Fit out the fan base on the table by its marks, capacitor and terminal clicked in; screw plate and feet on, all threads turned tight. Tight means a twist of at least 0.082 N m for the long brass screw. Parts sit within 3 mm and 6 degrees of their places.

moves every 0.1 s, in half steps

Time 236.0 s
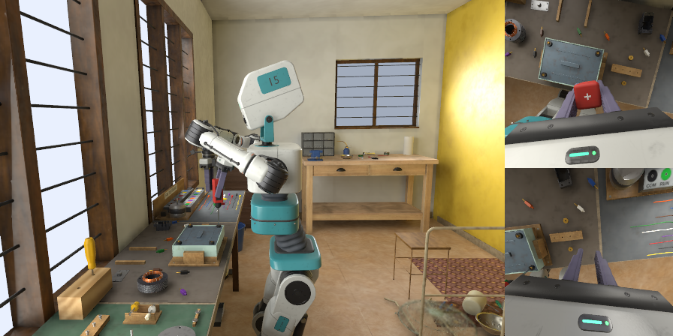C508 R442592680500600500529500596029e502533724 L458584617473596490468500595042e452510553

hold
hold
hold
L500516500
hold
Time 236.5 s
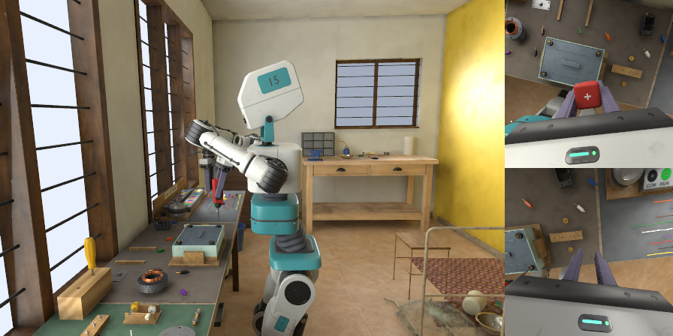C508 R442592680500600500529500596029e502533724 L458584617473596490466500594042e452510553

hold
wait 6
L500508500
L500502500
L500498500499502498500
L500496500500498500500
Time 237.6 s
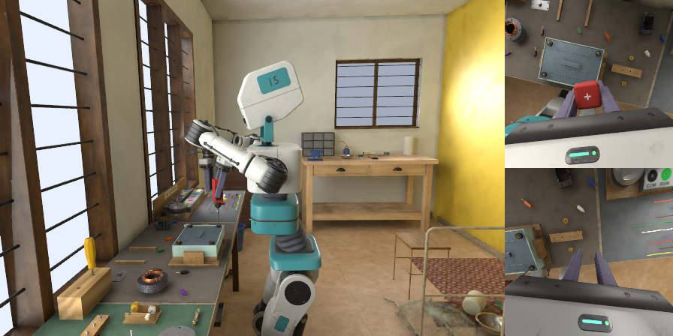C508 R442592680500600500529500596029e502534724 L458584617473596490467500594042e452510553

L500492500
L500484500
L500472500
L499468498
L485466500500502500500
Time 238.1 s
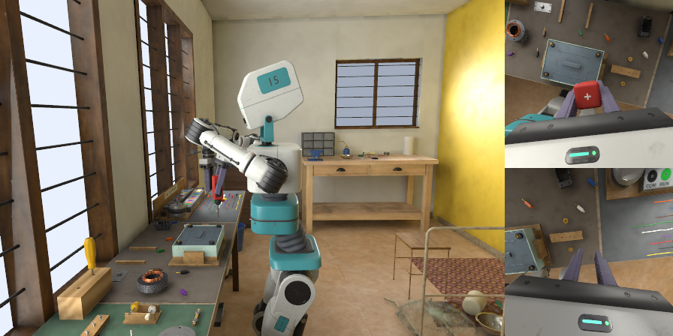C508 R442592680500600500529500596029e502533724 L457579617473596490466500594042e453508552

L467468502500506500500
L440476502500510500500
L417484502500514500500
L407494503500516500500e485514479
L405500504501516502500e487514483
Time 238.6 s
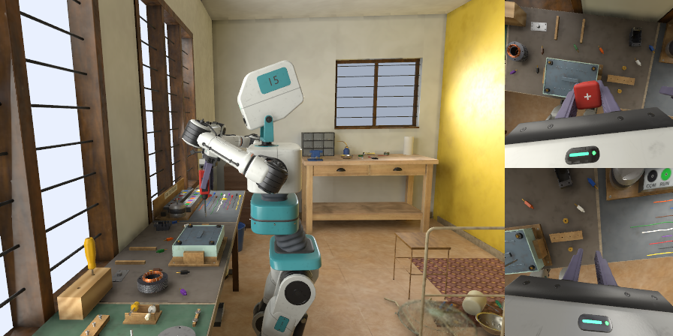C508 R442592680500600500529500596029e502533724 L440574618473596493476501597042e450510548

L418506504501514504500e488516489
L434510503501510502500e491516490
L457514503501508502500
L475514501
L492512500
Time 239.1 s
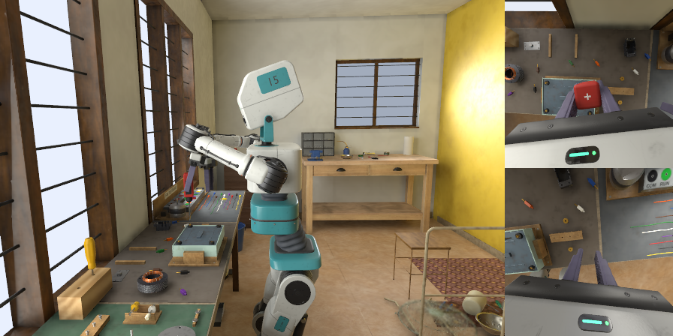C508 R442592680500600500529500596029e502533724 L424577618471596496485500599042e448514546

L498506501
L500504500
hold
hold
hold
hold
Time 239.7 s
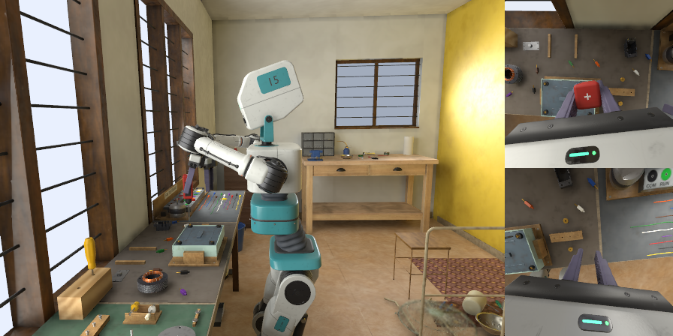C508 R442592680500600500529500596029e502533724 L424579618471596496485500599042e447515546

L502502501
L502504501499500498500
L502508501
L502510501
L502512501
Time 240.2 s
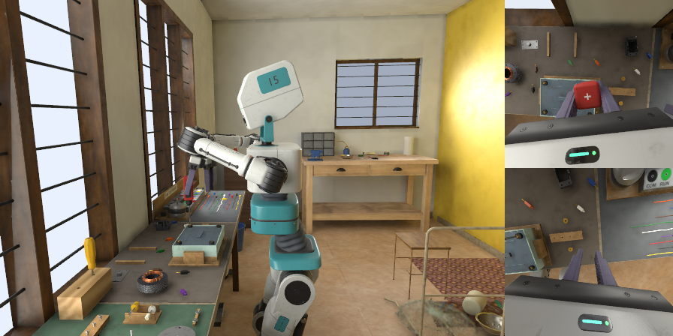C508 R442592680500600500529500596029e502533724 L424581619472596495485500599042e447516547

L502512501
L502512499
L502510499
L502514499501500498500
L500516500
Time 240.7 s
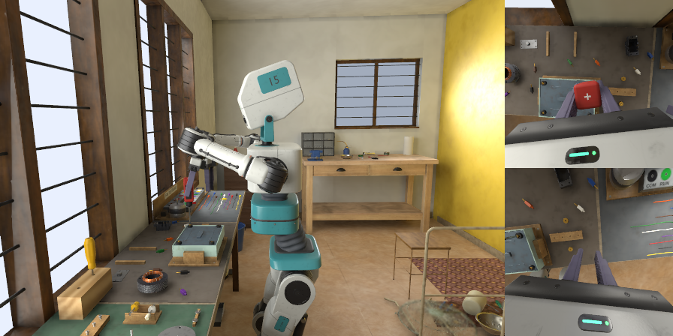C508 R442592680500600500529500596029e502533724 L425582618471596496485500599042e447517546

L501518502
hold
L502518501499502498500
hold
L500518500
